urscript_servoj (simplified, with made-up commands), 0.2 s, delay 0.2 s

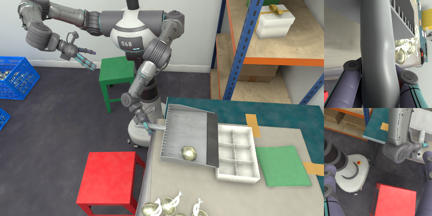R joints 143 40 46 96 -6 -70 3, 304 -82 356, -20 71 -67, 93 36 10, 83, tips 0 -50 96, 8 49 97, -8 49 97. L joints 100 -6 31 83 60 79 120, 445 133 104, 66 61 -44, 59 -7 80, 0, tips 0 -5 90, 8 7 92, -8 16 89. Torso joints 309. Camera 817 271 776, -59 -14 -79, -14 99 -7
right: servoj([2.5004, 0.7029, 0.8067, 1.6734, -0.0992, -1.2178, 0.0560])
right: rq_move(0)
right: set_thumb([0.000, -0.050, 0.096])
right: set_index([0.008, 0.049, 0.097])
right: set_middle([-0.008, 0.049, 0.097])
left: servoj([1.7520, -0.1048, 0.5442, 1.4447, 1.0511, 1.3773, 2.0923])
left: rq_move(255)
left: set_thumb([0.000, -0.005, 0.090])
left: set_index([0.008, 0.007, 0.092])
left: set_middle([-0.008, 0.016, 0.089])
set_torso([0.309])

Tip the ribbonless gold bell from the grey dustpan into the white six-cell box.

right: servoj([2.5009, 0.7035, 0.8066, 1.6745, -0.0994, -1.2174, 0.0562])
left: servoj([2.0601, 0.1851, 0.6448, 1.7457, 1.0547, 1.2160, 2.1121])
left: set_thumb([0.000, -0.017, 0.082])
left: set_index([0.008, 0.030, 0.069])
left: set_middle([-0.008, 0.023, 0.083])
